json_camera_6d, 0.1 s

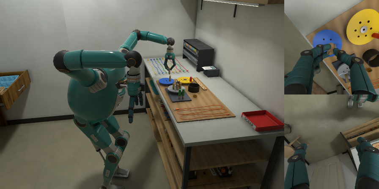R -31 71 952, 2 89 45, 22 -44 87, 126, tips 0 -75 146, 12 74 147, -12 74 147. L 242 -228 1880, 3 89 45, 92 15 -37, 5, tips 0 11 145, 12 -9 146, -12 -12 146. Base. Camera 785, -2 -89 -45
{"right": {"position": [-0.031, 0.071, 0.952], "rotation": [-0.974, -0.079, 0.211, 0.224, -0.441, 0.869], "gripper": 0.126, "thumb": [0.000, -0.075, 0.146], "index": [0.012, 0.074, 0.147], "middle": [-0.012, 0.074, 0.147]}, "left": {"position": [0.242, -0.228, 1.880], "rotation": [0.397, -0.423, 0.814, 0.917, 0.151, -0.369], "gripper": 0.005, "thumb": [0.000, 0.011, 0.145], "index": [0.012, -0.009, 0.146], "middle": [-0.012, -0.012, 0.146]}, "base": [0.000, 0.000, 0.000]}

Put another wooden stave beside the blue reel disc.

{"right": {"position": [-0.030, 0.072, 0.952], "rotation": [-0.974, -0.079, 0.211, 0.224, -0.440, 0.869], "gripper": 0.126, "thumb": [0.000, -0.075, 0.146], "index": [0.012, 0.074, 0.147], "middle": [-0.012, 0.074, 0.147]}, "left": {"position": [0.244, -0.205, 1.894], "rotation": [0.409, -0.422, 0.809, 0.912, 0.153, -0.381], "gripper": 0.000, "thumb": [0.000, 0.003, 0.141], "index": [0.012, -0.004, 0.143], "middle": [-0.012, -0.004, 0.143]}, "base": [0.000, 0.000, 0.000]}
